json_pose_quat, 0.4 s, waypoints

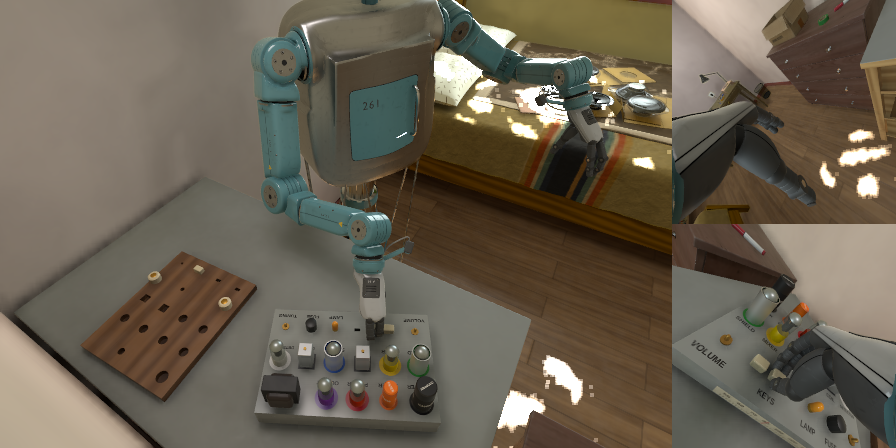R 499 -257 73, 2 -1 -100, 85 -53 2, 10, tips 14 33 124, 24 58 125, 7 58 125. L 395 424 206, 0 0 -100, -100 0 0, 96, tips 15 12 123, 21 -106 124, 4 -106 125. Base. Camera 862 -517 816, -64 32 -70, 47 88 -3
{"right": {"position": [0.499, -0.257, 0.073], "rotation": [0.006, 0.875, 0.484, 0.006], "gripper": 0.010, "thumb": [0.014, 0.033, 0.124], "index": [0.024, 0.058, 0.125], "middle": [0.007, 0.058, 0.125]}, "left": {"position": [0.395, 0.424, 0.206], "rotation": [0.000, -0.707, 0.707, -0.001], "gripper": 0.096, "thumb": [0.015, 0.012, 0.123], "index": [0.021, -0.106, 0.124], "middle": [0.004, -0.106, 0.125]}, "base": [0.000, 0.000, 0.000]}

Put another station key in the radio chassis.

{"right": {"position": [0.495, -0.257, 0.053], "rotation": [0.003, 0.875, 0.484, 0.001], "gripper": 0.000, "thumb": [0.019, 0.068, 0.107], "index": [0.021, 0.041, 0.118], "middle": [0.005, 0.043, 0.117]}, "left": {"position": [0.396, 0.423, 0.205], "rotation": [0.000, -0.707, 0.707, 0.000]}}
